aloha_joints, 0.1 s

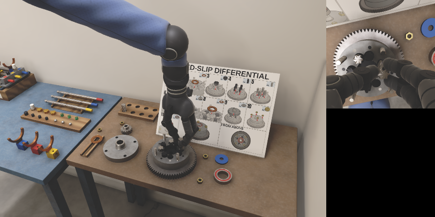R joints 119 11 114 103 54 22 -64, 556 -768 906, -2 -2 -100, -77 -64 3, 6, tips 0 -14 176, 15 13 178, -15 16 178. Torso joints 617. Base. Camera -131 -587 1524, 81 -15 -57, -22 -97 -6
[2.077, 0.186, 1.985, 1.790, 0.934, 0.387, -1.121, 0.04, 0.000, -0.014, 0.176, 0.015, 0.013, 0.178, -0.015, 0.016, 0.178, 0.617, 0.000, 0.000, 0.000]

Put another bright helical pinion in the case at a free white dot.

[2.070, 0.186, 1.988, 1.793, 0.930, 0.376, -1.122, 0.00, 0.000, -0.006, 0.173, 0.015, 0.007, 0.176, -0.015, 0.010, 0.175, 0.617, 0.000, 0.000, 0.000]
